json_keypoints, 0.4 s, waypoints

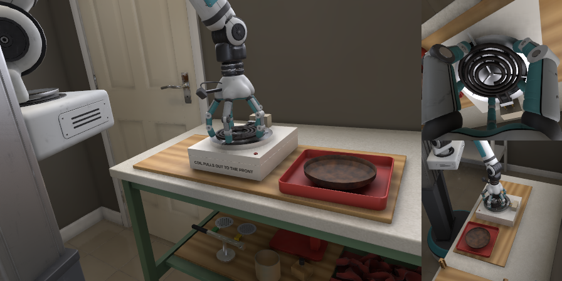R 428 -294 970, -2 0 -100, 100 -8 -2, 119, tips 0 -70 147, 67 -22 147, 39 53 147, -39 53 147, -65 -22 147. Base. Camera -338 -517 1211, 88 35 -31, 33 -94 -12
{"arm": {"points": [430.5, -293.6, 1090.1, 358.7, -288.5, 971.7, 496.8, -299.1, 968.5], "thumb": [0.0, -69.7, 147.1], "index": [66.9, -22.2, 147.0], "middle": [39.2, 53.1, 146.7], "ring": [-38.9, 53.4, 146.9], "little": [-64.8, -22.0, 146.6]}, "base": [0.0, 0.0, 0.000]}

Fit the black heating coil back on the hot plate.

{"arm": {"points": [440.5, -295.9, 1091.7, 376.3, -291.4, 973.1, 499.5, -300.9, 970.4], "thumb": [0.0, -40.4, 144.6], "index": [21.9, -15.0, 140.0], "middle": [15.0, 18.6, 138.8], "ring": [-18.8, 17.6, 139.9], "little": [-22.6, -6.2, 138.6]}}
